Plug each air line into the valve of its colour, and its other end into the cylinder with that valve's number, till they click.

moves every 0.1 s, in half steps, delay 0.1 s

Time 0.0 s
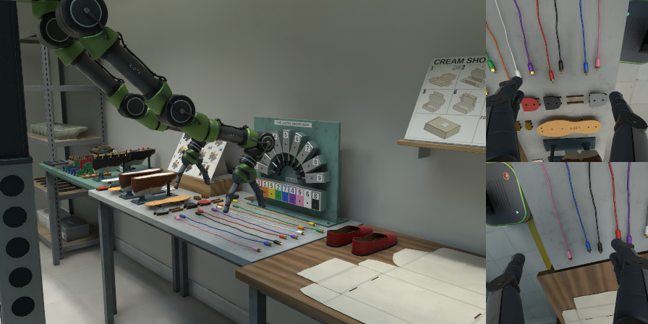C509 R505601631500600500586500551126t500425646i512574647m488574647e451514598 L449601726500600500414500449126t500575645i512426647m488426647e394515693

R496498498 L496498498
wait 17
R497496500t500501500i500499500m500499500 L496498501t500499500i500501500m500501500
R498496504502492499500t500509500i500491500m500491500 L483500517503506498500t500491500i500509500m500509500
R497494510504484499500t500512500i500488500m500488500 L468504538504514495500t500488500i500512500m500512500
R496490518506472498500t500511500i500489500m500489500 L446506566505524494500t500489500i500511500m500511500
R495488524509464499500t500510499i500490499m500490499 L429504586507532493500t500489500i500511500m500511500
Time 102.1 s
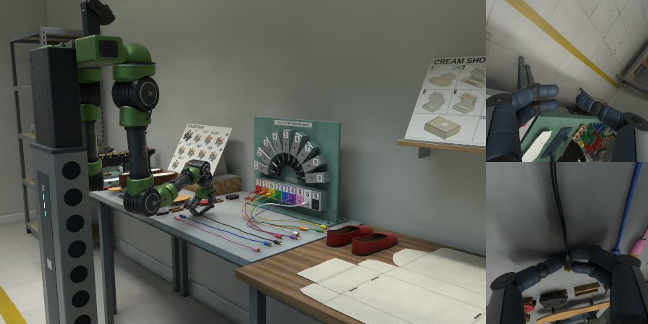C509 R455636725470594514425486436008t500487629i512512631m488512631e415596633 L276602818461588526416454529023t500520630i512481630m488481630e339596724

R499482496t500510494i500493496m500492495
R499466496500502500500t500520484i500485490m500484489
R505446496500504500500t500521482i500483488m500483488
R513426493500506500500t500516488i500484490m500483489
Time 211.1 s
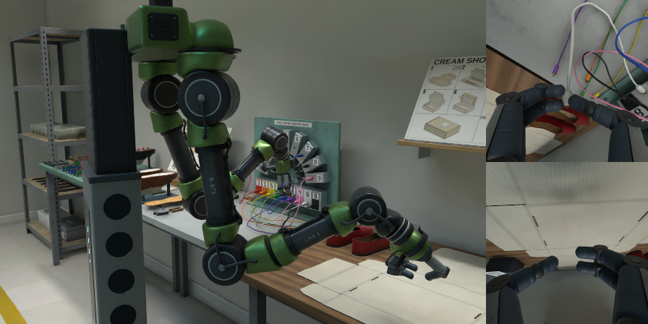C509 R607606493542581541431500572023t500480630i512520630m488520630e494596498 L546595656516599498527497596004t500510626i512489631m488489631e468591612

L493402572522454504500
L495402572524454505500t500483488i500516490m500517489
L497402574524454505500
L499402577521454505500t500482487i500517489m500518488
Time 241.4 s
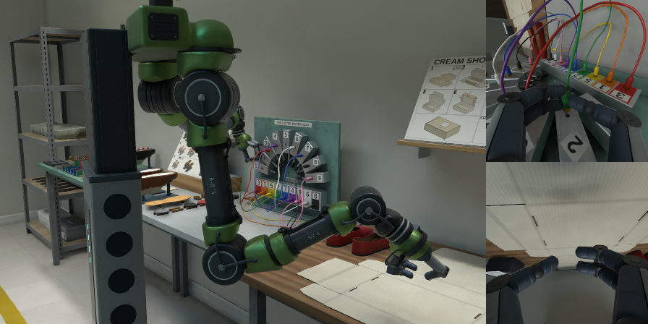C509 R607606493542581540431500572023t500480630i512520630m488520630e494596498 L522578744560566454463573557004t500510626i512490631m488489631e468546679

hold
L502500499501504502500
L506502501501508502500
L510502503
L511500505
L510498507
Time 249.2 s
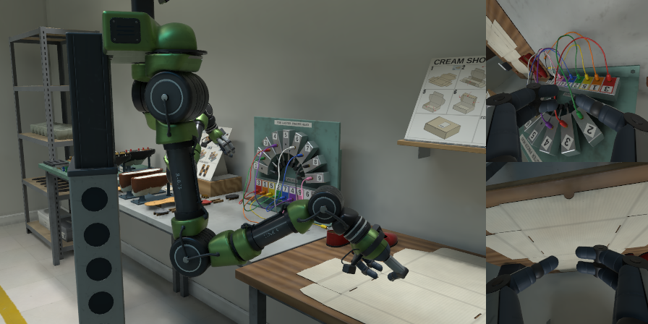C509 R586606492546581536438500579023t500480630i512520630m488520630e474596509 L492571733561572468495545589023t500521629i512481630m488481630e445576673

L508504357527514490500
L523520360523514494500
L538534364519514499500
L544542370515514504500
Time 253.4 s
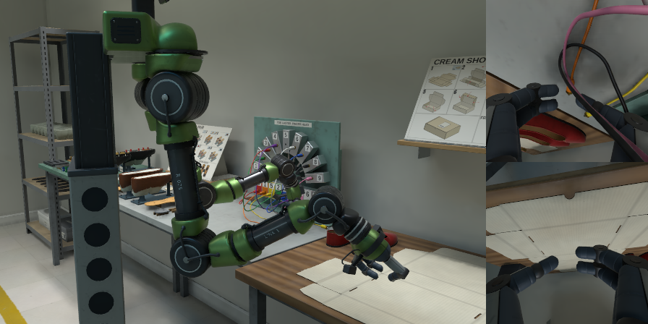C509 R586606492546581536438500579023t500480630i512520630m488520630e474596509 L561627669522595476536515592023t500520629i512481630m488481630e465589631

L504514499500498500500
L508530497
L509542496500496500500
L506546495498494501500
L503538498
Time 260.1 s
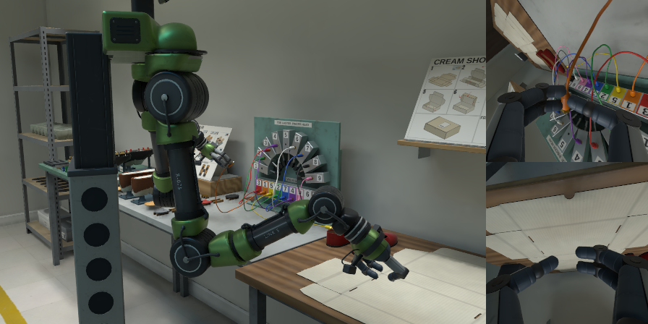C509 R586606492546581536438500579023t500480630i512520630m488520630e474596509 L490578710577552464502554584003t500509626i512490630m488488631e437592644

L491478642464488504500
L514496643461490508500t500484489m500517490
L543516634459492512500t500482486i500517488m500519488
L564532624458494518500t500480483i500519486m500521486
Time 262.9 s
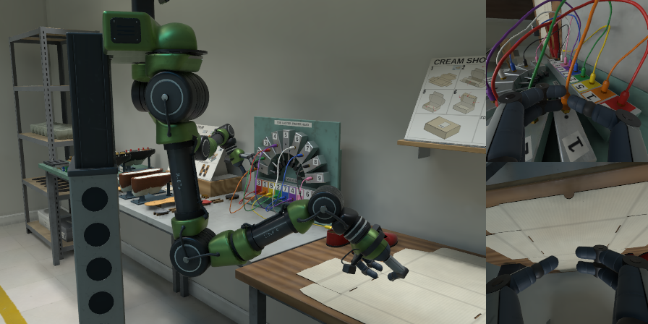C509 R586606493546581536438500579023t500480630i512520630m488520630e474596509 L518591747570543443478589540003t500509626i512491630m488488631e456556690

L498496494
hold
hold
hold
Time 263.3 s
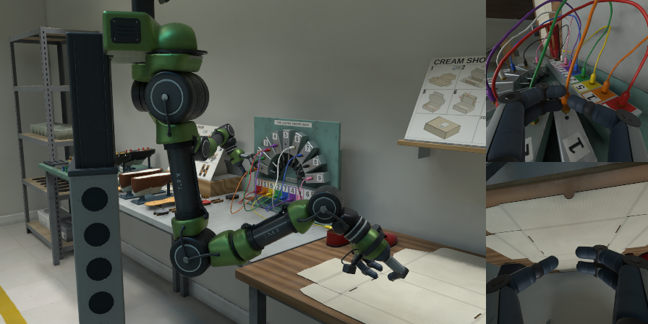C509 R586606493546581536438500579023t500480630i512520630m488520630e474596509 L518591747570543443478589540003t500509626i512491630m488488631e456557690

L506500501498502501500
L511500505495506504500
L515500507
L513498508
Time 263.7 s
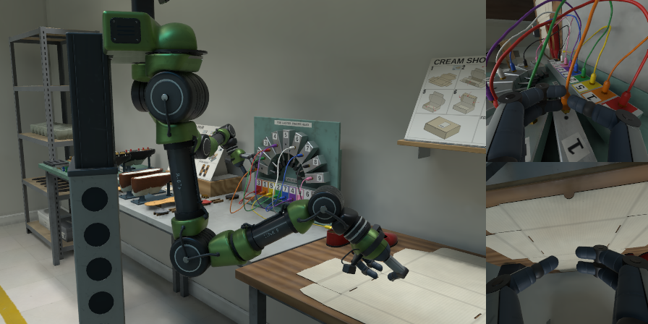C509 R586606492546581536438500579023t500480630i512520630m488520630e474596509 L519591747568543441478589539003t500509626i512491630m488488631e458553692

L510498507
L510496507
L510496507
L513496508
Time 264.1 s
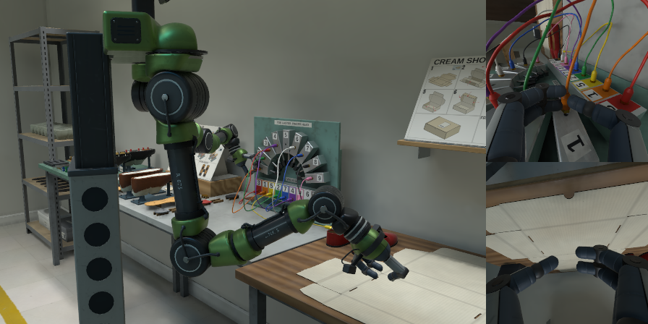C509 R586606493546581536438500579023t500480630i512520630m488520630e474596509 L521591749568543440477590538003t500509626i512491630m488488631e459550694

L514498509t500483488i500516489m500517489
L515496511t500481485i500518487m500519487
L518498512t500479483i500520486m500521486
L519496513t500478482i500521485m500522485
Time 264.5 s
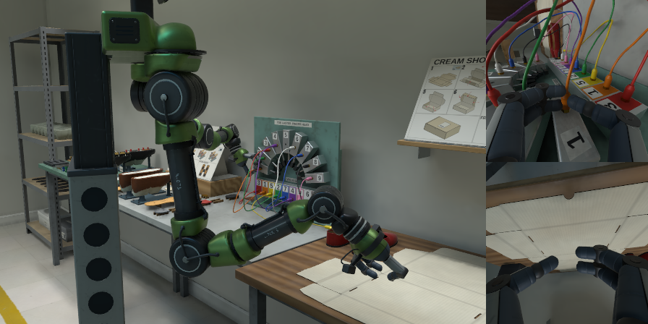C509 R586606492546581536438500579023t500480630i512520630m488520630e474596509 L522591750567543440477590538003t500509626i512490630m488488631e460545696

L519496513
hold
hold
L510496507
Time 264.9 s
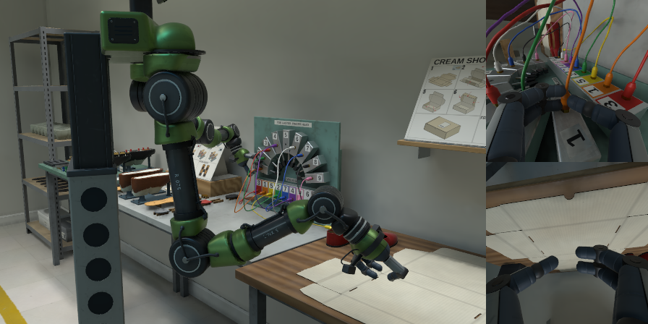C509 R586606492546581536438500579023t500480630i512520630m488520630e474596509 L523591751567543440477590538003t500509626i512490630m488488631e461541697

L507496503
L500496497
L499496496
L499496496
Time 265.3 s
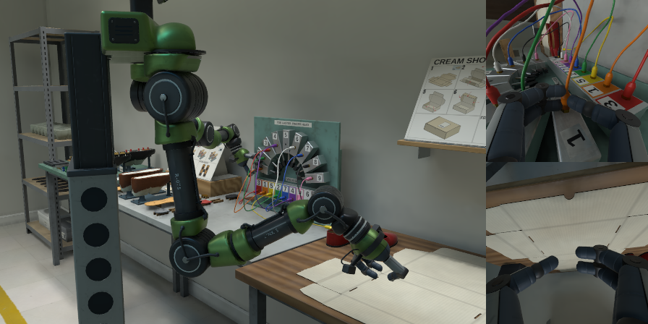C509 R586606492546581536438500579023t500480630i512520630m488520630e474596509 L523591751568543440477589538003t500509626i512490630m488488631e461543697

hold
L503496498
hold
hold
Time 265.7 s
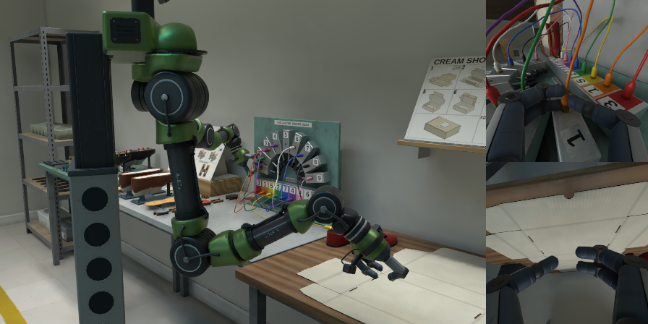C509 R586606493546581536438500579023t500480630i512520630m488520630e474596509 L523591751568543440477590538003t500509626i512490630m488488631e460545696

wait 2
L502496499t500481484i500519486m500520486
L499496498t500492494i500508493m500510493
Lt500506502i500495499m500498498
L497494500t500511504i500491500m500493500
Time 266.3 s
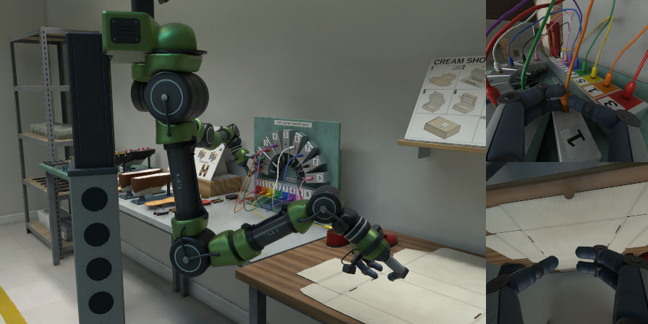C509 R586606492546581536438500579023t500480630i512520630m488520630e474596509 L523591751568543440477589538003t500509626i512490630m488488631e460545696

Lt500513504i500490500m500492500
L496494501t500510503i500493501
L486488508t500503501i500497501
L473480517m500497501
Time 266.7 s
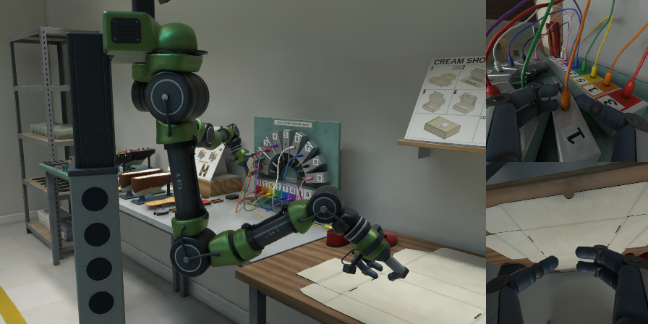C509 R586606493546581536438500579023t500480630i512520630m488520630e474596509 L523591751568543440477590538024t500522629i512481630m488482630e460544696

L450470523506500495500m500499501
L432462522513500488500t500499500
L421450507523500481500m500501500
L419438487530498476500
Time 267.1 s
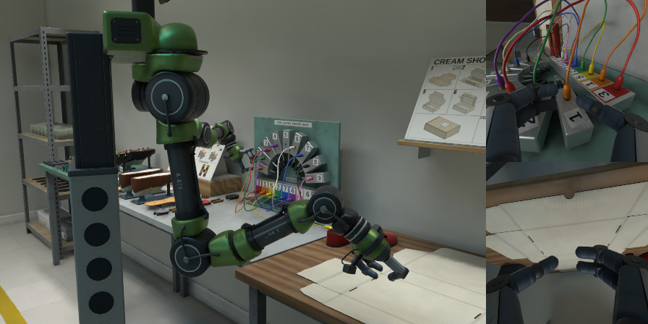C509 R586606493546581536438500579023t500480630i512520630m488520630e474596509 L514585755570543443482588544023t500521630i512480631m488480631e454547696

L422426460534500475500
L429416433537500473500
L441412404540502474500
L455416382541504475500
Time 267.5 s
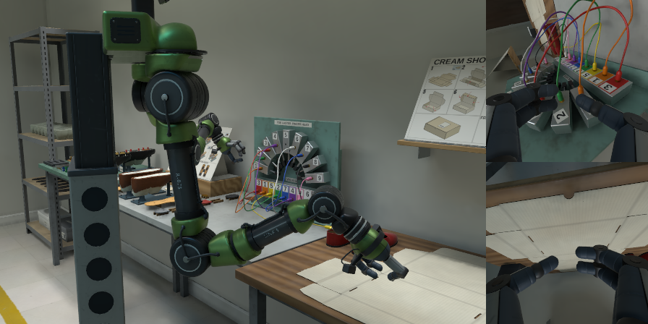C509 R586606493546581536438500579023t500480630i512520630m488520630e474596509 L504575750575544451491581558023t500520630i512480631m488480631e447561688

L473428367541504478500
L489442355539506482500
L507460352538508485500
L522476349537510490500
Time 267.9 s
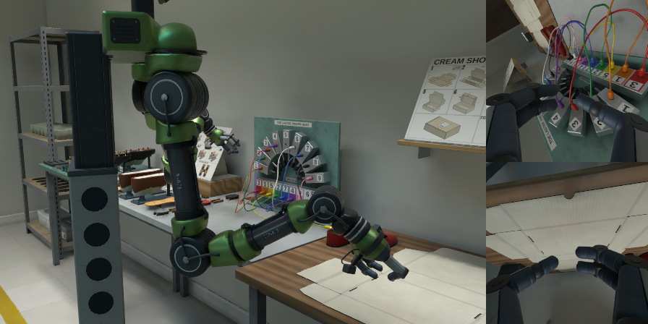C509 R586606492546581536438500579023t500480630i512520630m488520630e474596509 L499564730580545460500566575023t500520630i512480631m488480631e442577673

L537492350535510494500
L550502353533512498500
L558512358531512502500
L564518363529514506500
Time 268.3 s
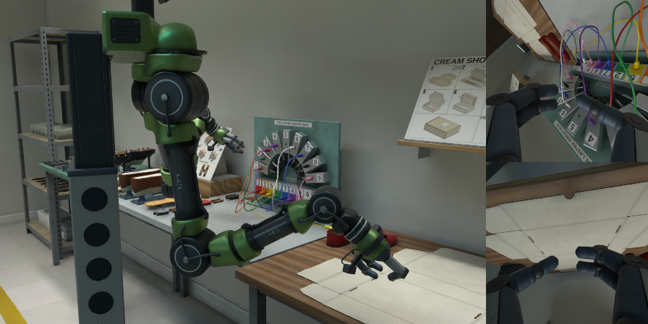C509 R586606492546581536438500579023t500480630i512520630m488520630e474596509 L507564704578552466507548588023t500520630i512480631m488480631e443589652

L569522367528514512500
L574524370528514515500
L579526374526514516500
L584530380524516517500
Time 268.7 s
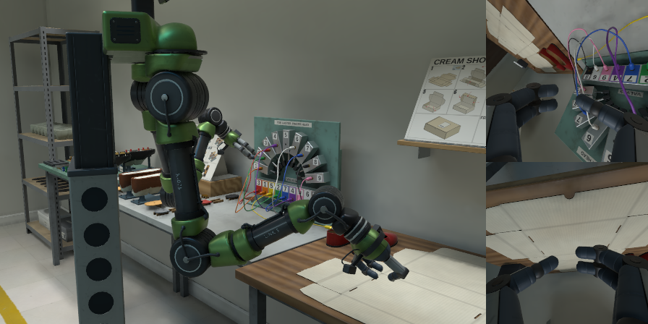C509 R586606492546581536438500579023t500480630i512520630m488520630e474596509 L517567686573561469510536593023t500520630i512480631m488480631e445592641

L592538392524516520500
L601548405522516521500
L609558419521516522500
L614564433521516522500
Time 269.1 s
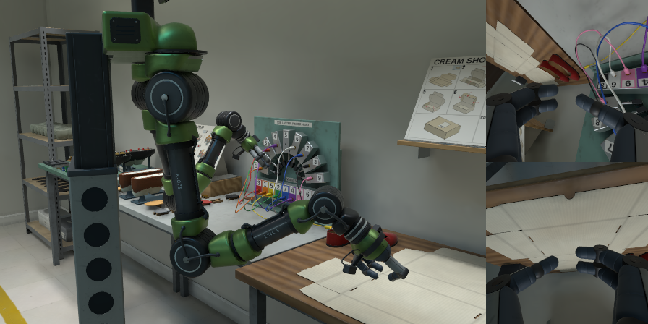C509 R586606492546581536438500579023t500480630i512520630m488520630e474596509 L532574669563573472514525596023t500520630i512480631m488480631e449593632

L617568443521516522500
L619572446521516522500
L621572450521516522500
L621572452520516520500
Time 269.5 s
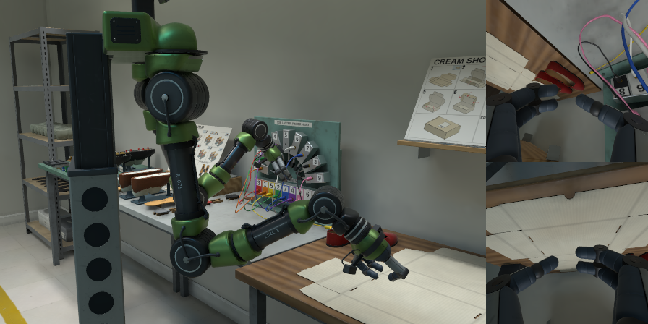C509 R586606492546581536438500579023t500480630i512520630m488520630e474596509 L550586660550583475521516597023t500520630i512480631m488480631e457592629

L623572456518514519500
L621574460518514519500
L619580474517512517500
L613586493518512514500
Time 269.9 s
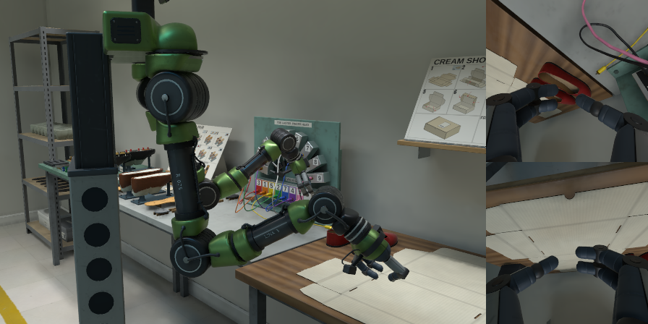C509 R586606492546581536438500579023t500480630i512520630m488520630e474596509 L570598653538590481527509596023t500520630i512480631m488480631e469588627

L602594518517512513500
L588602543515510511500
L568604564514508509500
L550602580
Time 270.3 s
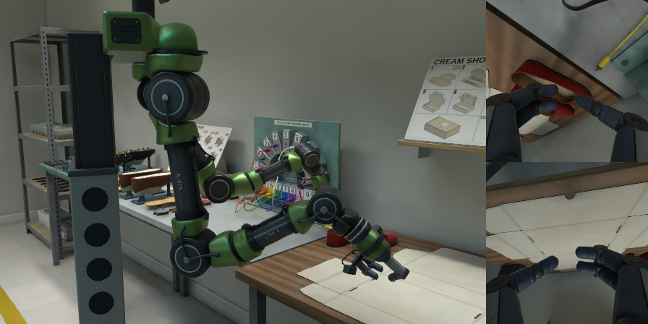C509 R586606492546581536438500579023t500480630i512520630m488520630e474596509 L586613655530595487533503594023t500520630i512480631m488480631e481582627

L527588582
L504570574
L489548557
L485528538
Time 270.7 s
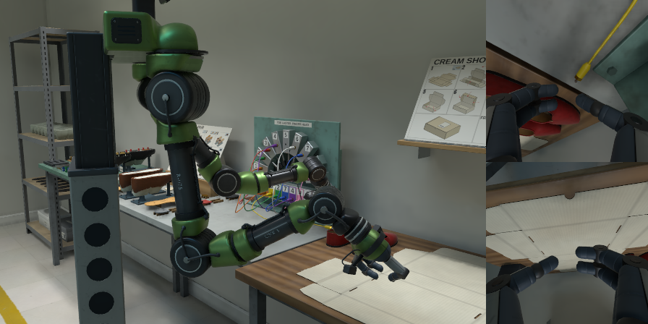C509 R586606492546581536438500579023t500480630i512520630m488520630e474596509 L591627667527596489535500594023t500520630i512480631m488480631e487577632

L490514520502500499500
hold
hold
L497498502500500500500
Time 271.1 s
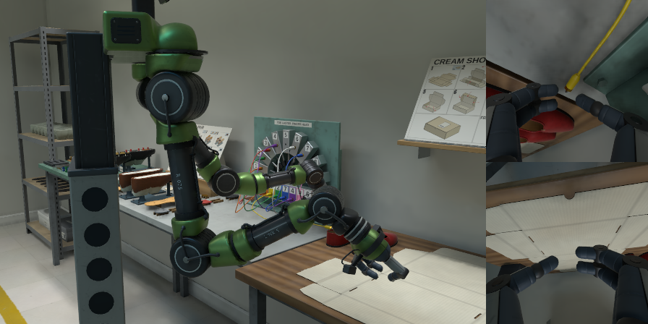C509 R586606492546581536438500579023t500480630i512520630m488520630e474596509 L590630671528595490535500594023t500520630i512480631m488480631e486578634

hold
hold
L490510503500502500500
L485522506
L485530506
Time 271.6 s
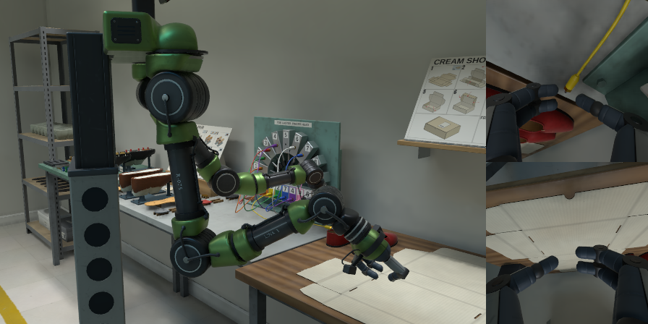C509 R586606492546581536438500579023t500480630i512520630m488520630e474596509 L589630671528596490535500594023t500520630i512480631m488480631e485578634

L490526503497502500500
L491518491492502503500
L490510483486500505500
L489504474480500507500
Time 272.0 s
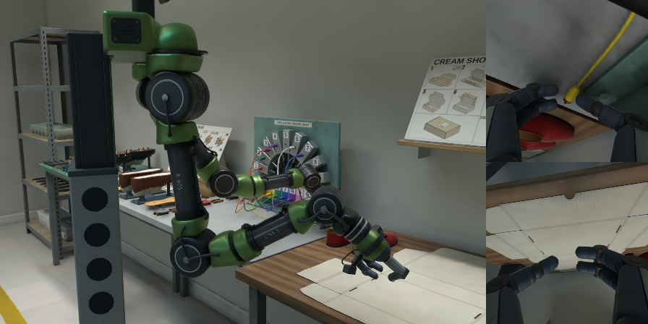C509 R586606492546581536438500579023t500480630i512520630m488520630e474596509 L588634671527595488536501593023t500520630i512480631m488480631e484579634

L486504473479500508500
L487508482482500506500
L489512495486500505500
L491512501
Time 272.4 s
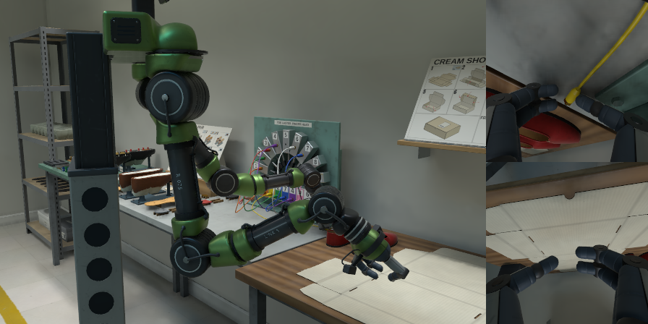C509 R586606492546581536438500579023t500480630i512520630m488520630e474596509 L586635667524595478536513593023t500520629i512480631m488480631e485578635

hold
hold
hold
Lt500502502
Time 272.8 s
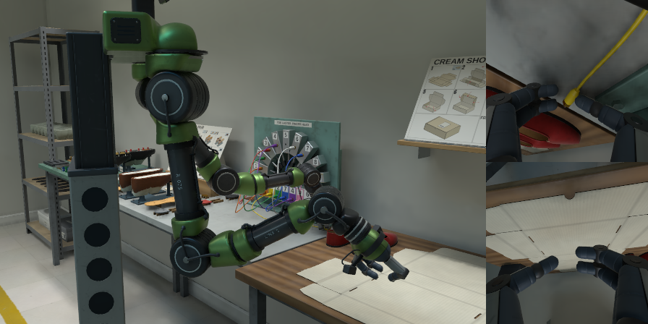C509 R586606492546581536438500579023t500480630i512520630m488520630e474596509 L586635668523594476536515592022t500519628i512480631m488480631e485578636

hold
L494506502t500502503
L496502505
L497502507t500502503
